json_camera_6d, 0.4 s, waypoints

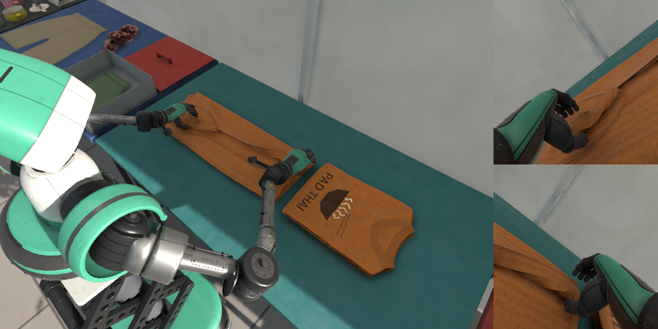R 195 -2 1116, 39 25 88, 56 -83 -1, 48, tips 15 15 124, 21 78 125, 4 78 125, -12 78 122, -28 80 109. L -239 -183 1285, 36 27 89, -57 82 -2, 48, tips 15 -15 124, 21 -78 125, 4 -78 125, -13 -78 122, -27 -81 109. Base. Camera 902, -5 -63 -77
{"right": {"position": [0.195, -0.002, 1.116], "rotation": [-0.732, -0.495, 0.467, 0.555, -0.832, -0.011], "gripper": 0.048, "thumb": [0.015, 0.015, 0.124], "index": [0.021, 0.078, 0.125], "middle": [0.004, 0.078, 0.125], "ring": [-0.012, 0.078, 0.122], "little": [-0.028, 0.080, 0.109]}, "left": {"position": [-0.239, -0.183, 1.285], "rotation": [0.741, 0.499, -0.450, -0.568, 0.822, -0.023], "gripper": 0.048, "thumb": [0.015, -0.015, 0.124], "index": [0.021, -0.078, 0.125], "middle": [0.004, -0.078, 0.125], "ring": [-0.013, -0.078, 0.122], "little": [-0.027, -0.081, 0.109]}, "base": [0.000, 0.000, 0.000]}

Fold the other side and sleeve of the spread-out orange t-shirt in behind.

{"right": {"position": [0.195, -0.004, 1.113], "rotation": [-0.733, -0.492, 0.469, 0.604, -0.788, 0.118], "gripper": 0.050, "thumb": [0.015, 0.013, 0.124], "index": [0.021, 0.078, 0.125], "middle": [0.004, 0.077, 0.125], "ring": [-0.012, 0.078, 0.122], "little": [-0.028, 0.080, 0.109]}, "left": {"position": [-0.240, -0.185, 1.283], "rotation": [0.745, 0.500, -0.442, -0.609, 0.780, -0.145], "gripper": 0.048, "thumb": [0.015, -0.015, 0.125], "index": [0.021, -0.079, 0.125], "middle": [0.004, -0.079, 0.125], "ring": [-0.013, -0.078, 0.122], "little": [-0.027, -0.080, 0.109]}, "base": [0.000, 0.000, 0.000]}
